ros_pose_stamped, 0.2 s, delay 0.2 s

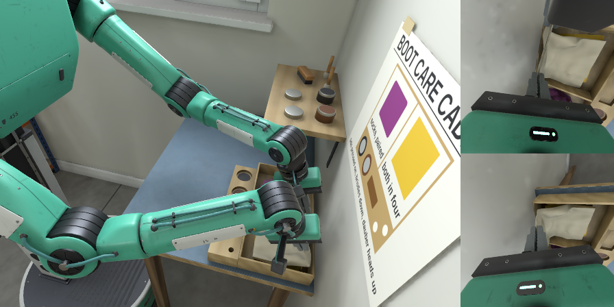R 799 -67 150, 42 23 -88, -90 -1 -43, 3. L 801 38 157, 43 -7 -90, -90 -1 -43, 3. Base. Camera 667 -444 731, -12 74 -66, 97 23 7
right_pose: {position: {x: 0.7986, y: -0.0672, z: 0.1503}, orientation: {x: -0.705, y: 0.664, z: -0.077, w: 0.235}}
right_gripper: {position: 0.0025}
left_pose: {position: {x: 0.8010, y: 0.0379, z: 0.1569}, orientation: {x: -0.685, y: 0.693, z: -0.183, w: 0.131}}
left_gripper: {position: 0.0030}
base: {forward: 0.0000, left: 0.0000, turn_left: 0.000}

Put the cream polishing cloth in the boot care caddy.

right_pose: {position: {x: 0.7972, y: -0.0673, z: 0.1445}, orientation: {x: -0.705, y: 0.665, z: -0.077, w: 0.234}}
right_gripper: {position: 0.0000}
left_pose: {position: {x: 0.8001, y: 0.0392, z: 0.1512}, orientation: {x: -0.682, y: 0.696, z: -0.180, w: 0.135}}
left_gripper: {position: 0.0053}
base: {forward: 0.0002, left: 0.0000, turn_left: 0.000}
